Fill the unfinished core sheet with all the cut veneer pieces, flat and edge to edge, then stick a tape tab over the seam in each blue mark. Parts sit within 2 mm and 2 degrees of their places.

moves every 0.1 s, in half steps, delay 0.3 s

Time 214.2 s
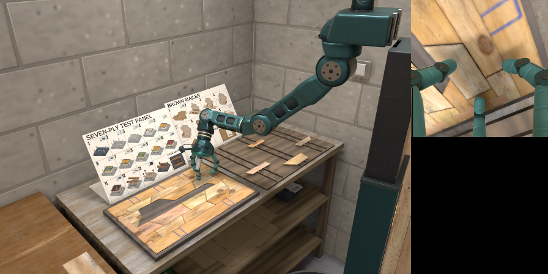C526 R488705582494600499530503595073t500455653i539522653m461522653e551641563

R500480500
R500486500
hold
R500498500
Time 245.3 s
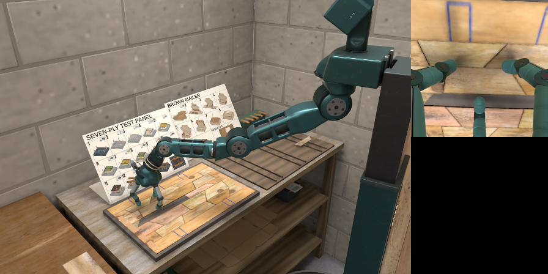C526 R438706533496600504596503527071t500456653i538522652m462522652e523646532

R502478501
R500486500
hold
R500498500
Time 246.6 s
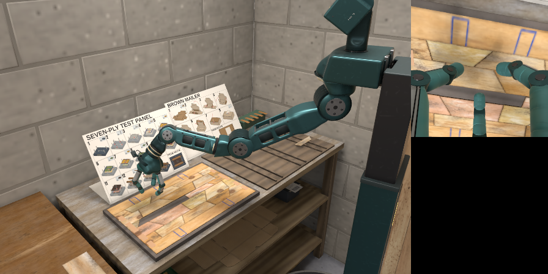C526 R439697541490599505590507542051t500467653i530517652m471517652e525649536

R538484601519454512500t500504500i497498500m503498500
R540484601522456509500t500500501i500500501m500500501
R542488602525458508500t500498501
R545490602528462507500m498501501
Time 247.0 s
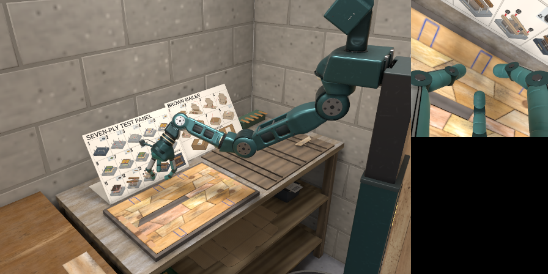C526 R447693565475596511566509575042t500471652i526515651m474515652e533656552

R545488600530464507500t500499500
R547488601531464505500
R549490602532466503500
R552490601533470501500
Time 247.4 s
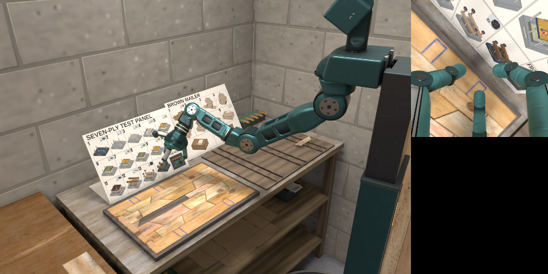C526 R456690588465591521541495591044t500469653i526515652m474515653e539658562

R554492597533472497500
R555492598534474495500
R555490598536476496500
R556490596537476494500
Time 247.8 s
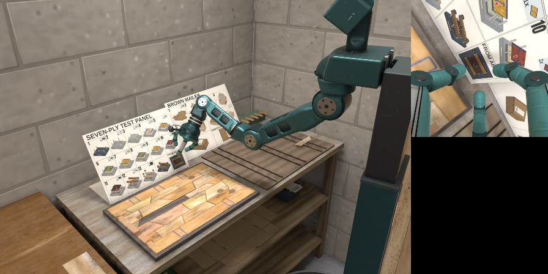C526 R466688607457585531521476595045t500469653i526515652m474515653e543658568

R560492594536478491500
R565492592535480489500
R569494589534482486500
R570494587533482483500
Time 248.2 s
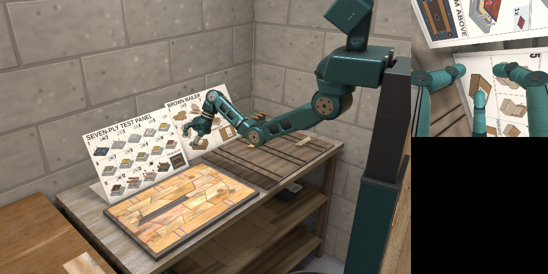C526 R478686629453576544502451587045t500469653i526515652m474515653e549658576

R575494586532482481500
R581496580530484477500
R587498572526484475500
R592500565523484473500
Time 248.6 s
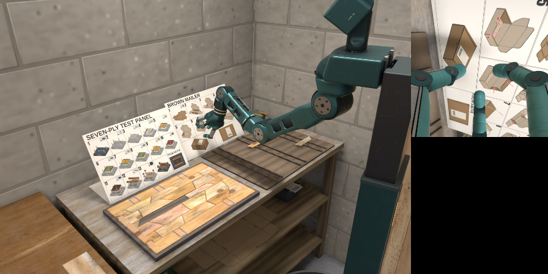C526 R495684651453568557482430569045t500469653i526515652m474515653e557658583

R595500560520484470500
R597500556516486468500
R600500551515486467500
R604502547513484466500
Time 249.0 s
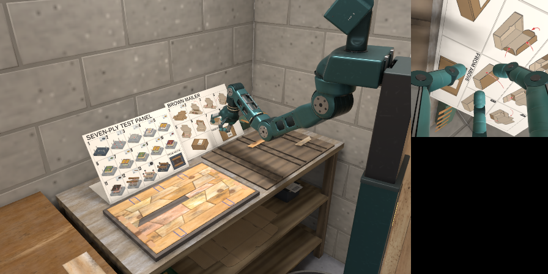C526 R512684664458566562463425554045t500469653i526515652m474515653e562659586

R604502542509482464500
R606502534506482462500
R609504524500482462500
R612508515495482461500
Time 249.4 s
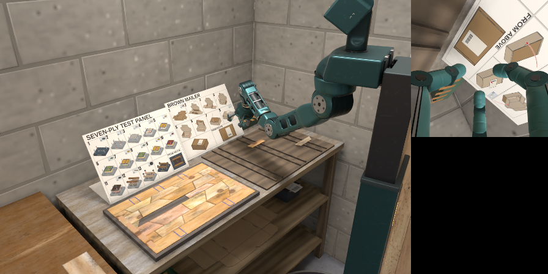C526 R537685677468569565436434539045t500469653i526515652m474515653e571659591

R610508509490480463500
R610510505487478464500
R611510503487476464500
R609512498483472467500
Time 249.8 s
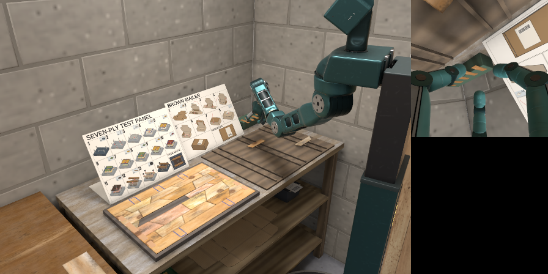C526 R562686680479579558415456529045t500469653i526515652m474515653e578659594

R609512493481470468500
R607514489478470468500
R607516485474468471500
R603518479472466476500
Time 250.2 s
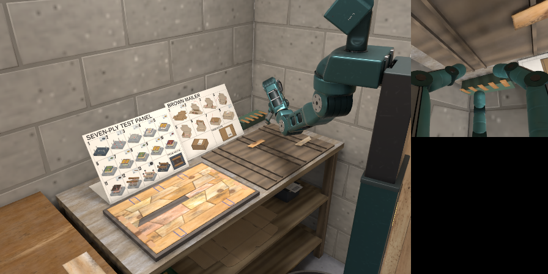C526 R586689680489589545403481514045t500469653i526515652m474515653e587659596

R598520471469466482500
R584526460464468486500
R562528453464472491500
R535522457471482494500
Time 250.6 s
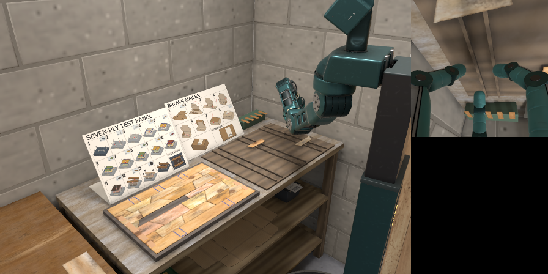C526 R609693675498597523400500491045t500469653i526515652m474515653e596659598

R515514467480494499500
R503506481489498499500
hold
hold
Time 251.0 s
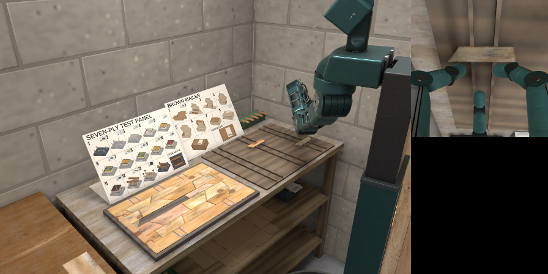C526 R618698666500600502403500477045t500469653i526515652m474515653e600659597

hold
R502508496
R506518492
R510528489
R510534489
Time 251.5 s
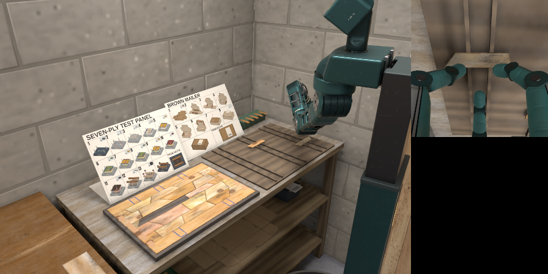C526 R618699665500600500403500476045t500469653i526515652m474515653e600660597

R506536492
R503536495
R501528498500502500500
R501518498
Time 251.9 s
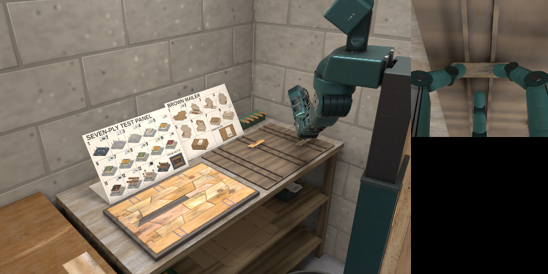C526 R620706662500600500403500476045t500469653i526515652m474515653e601663594

R501508498500500500500
hold
R500500500
Rt500504500i498499500m503498500
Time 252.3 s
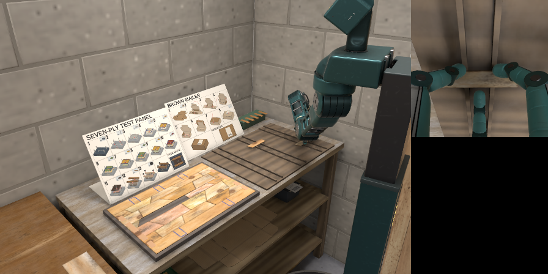C526 R620710662500600500403500477045t500469653i526515652m474515653e602664593

Rt500509500i493496500m508496500
Rt500513500i490494500m511494500
Rt500511500i490494500m510494500
Rt500501499i499499499m502499499
hold
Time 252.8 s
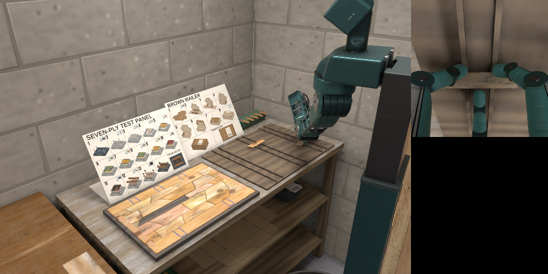C526 R620710662500600500403500477035t500475653i523513653m478513653e602664593

hold
hold
hold
R500496500
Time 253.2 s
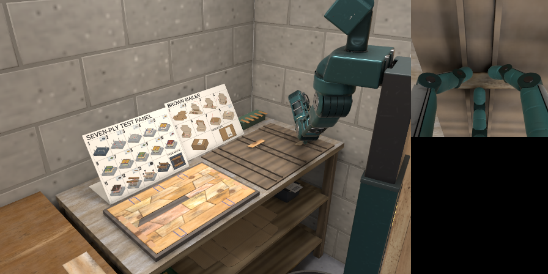C526 R620710662500600500403500477030t500479653i520512653m478513654e602664593

R500488500
R500474500
R500466500
R500464500
R500464500
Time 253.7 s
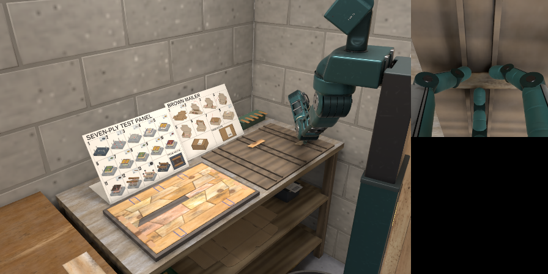C526 R620708662500600500403500477032t500477652i521512652m478512653e602664594

R500470500
R500480500m502499499
R500490500
hold
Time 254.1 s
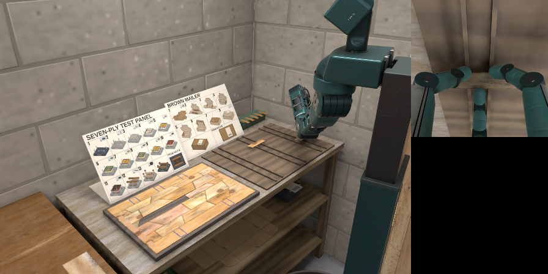C526 R620701662500600500403500477032t500477652i521512652m478512653e602662595

hold
hold
hold
hold
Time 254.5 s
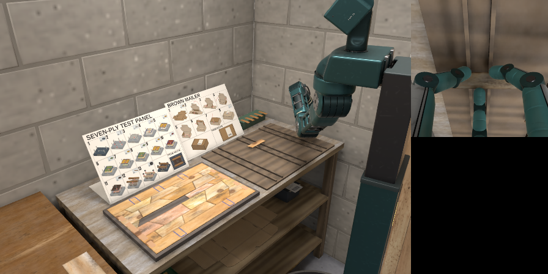C526 R620699662500600500403500477032t500477652i521512652m478512653e602662596

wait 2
R499494511507500499500
R493486526516504499500
R477474540529512501500
R457464548538520504500
R432466541542528510500
R412474531541532517500
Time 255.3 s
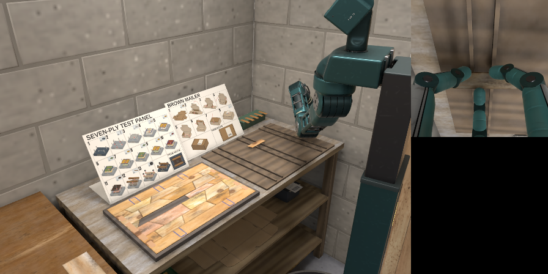C526 R620698665500600505402501478032t500477652i521512652m478512653e601662596

R401480521536534523500
R395482516533534528500
R393484511528532532500
R393486506525528535500
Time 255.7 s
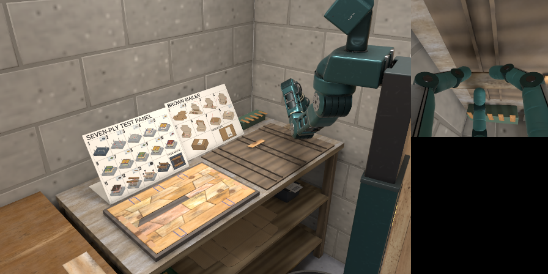C526 R606691675497594534400498497032t500477652i521512652m478512653e595663594

R392486501521526538500
R391488498518524539500
R390488495516522540500
R389490493512518542500
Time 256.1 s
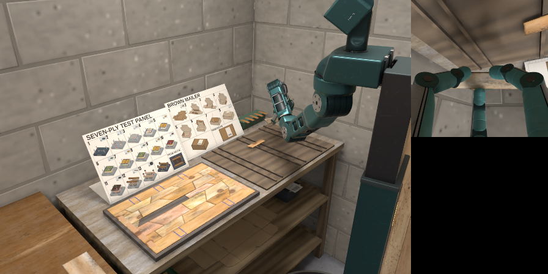C526 R580686678487580558407470520032t500477652i521512652m478512653e584665591

R388492485509516543500
R389494479505516543500
R391494471500514543500
R395494464497514541500
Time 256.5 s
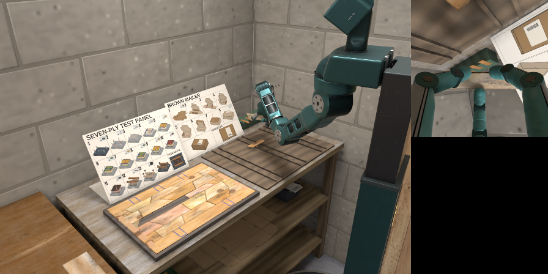C526 R556684677474568569424442529032t500477652i521512652m478512653e577666587

R398498454490512537500
R400500444484510537500
R403498439480510535500
R405498436478512534500
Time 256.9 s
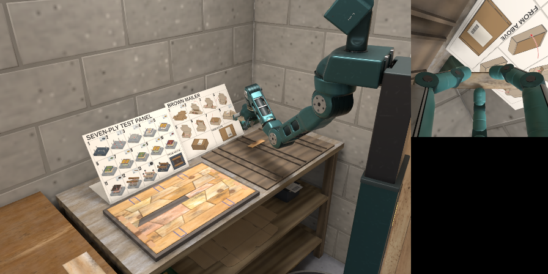C526 R532682670463558572449422537032t500477652i521512652m478512653e570667583

R406498434478512534500
R407500432478510534500
R410500429476510530500
R415502425474510529500
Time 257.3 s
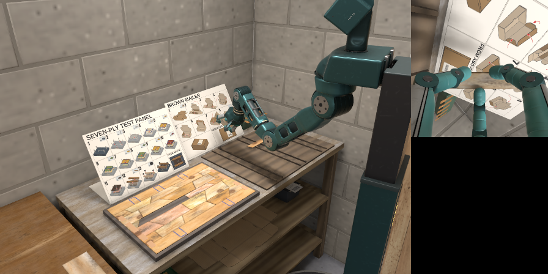C526 R510682656455558567473419552032t500477652i521512652m478513653e564667579

R423502418469512525500
R433504412464512518500
R440504406461512514500
R445508402459514510500
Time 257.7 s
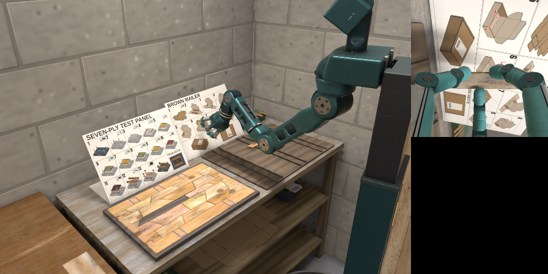C526 R493682642448559562494425566032t500477652i521512652m478513653e560668575

R448508399458516508500
R448508399459516506500
R450508400460518504500
R453508399461520502500
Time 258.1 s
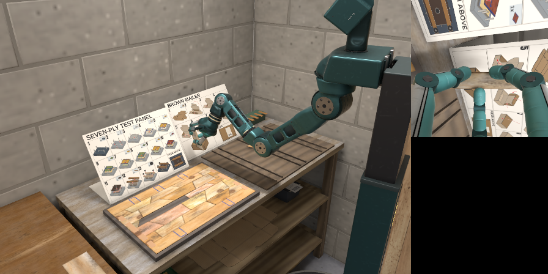C526 R479684621447569549509447584032t500477652i521512652m478513653e554668570

R455508398462522500500
R455510398462524496500
R455510398462528494500
R456512397463530492500
